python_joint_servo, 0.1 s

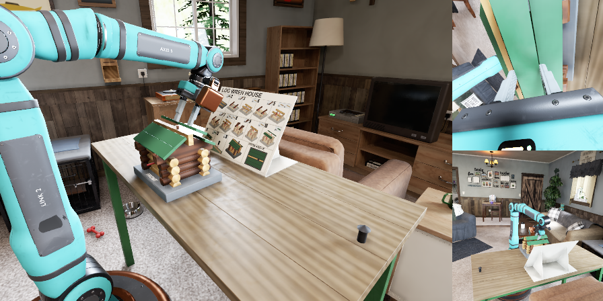R joints -11 -6 105 6 110 101, 475 100 197, -50 0 -87, 87 0 -50, 44. Camera 77 -614 405, 59 72 -37, 77 -64 -2
arm.servo_j([-0.186, -0.102, 1.834, 0.102, 1.921, 1.770])
arm.gripper.move(0.044)

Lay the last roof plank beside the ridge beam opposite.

arm.servo_j([-0.187, -0.103, 1.839, 0.103, 1.917, 1.770])
arm.gripper.move(0.039)
